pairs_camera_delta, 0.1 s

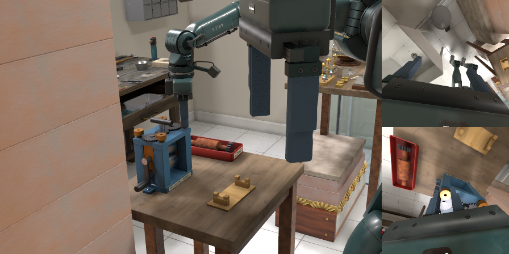R -17 -18 1196, 5 94 35, 2 35 -94, 24. L 81 -4 424, 4 94 35, -12 -34 93, 110. Base. Camera 561, -4 -94 -35

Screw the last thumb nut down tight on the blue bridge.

R: position x=-3 y=-1 z=-1 rotation rx=+1.2 ry=+25.1 rz=+9.8 grip=-24 | L: position x=+0 y=+0 z=+0 | base forward=+0 left=+0 turn_left=+0.0
